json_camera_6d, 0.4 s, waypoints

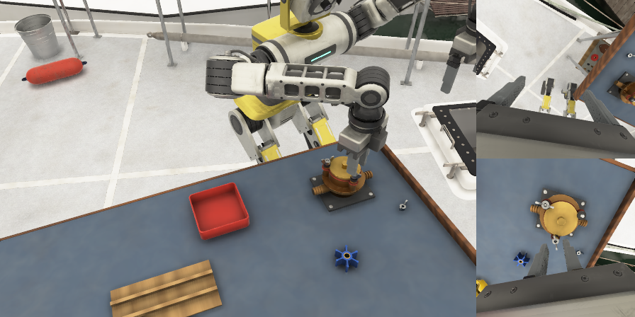R 262 13 892, 8 69 72, 69 -56 46, 28. L 535 -192 961, 8 69 72, -83 45 -34, 110. Base. Camera 1642, -8 -69 -72
{"right": {"position": [0.262, 0.013, 0.892], "rotation": [-0.720, -0.459, 0.520, 0.689, -0.558, 0.462], "gripper": 0.028}, "left": {"position": [0.535, -0.192, 0.961], "rotation": [0.554, 0.569, -0.608, -0.829, 0.447, -0.337], "gripper": 0.110}, "base": [0.000, 0.000, 0.000]}

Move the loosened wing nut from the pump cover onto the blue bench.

{"right": {"position": [0.264, 0.032, 0.911], "rotation": [-0.678, -0.491, 0.547, 0.730, -0.530, 0.430], "gripper": 0.028}, "left": {"position": [0.535, -0.192, 0.961], "rotation": [0.554, 0.568, -0.608, -0.829, 0.447, -0.337], "gripper": 0.110}, "base": [0.000, 0.000, 0.000]}
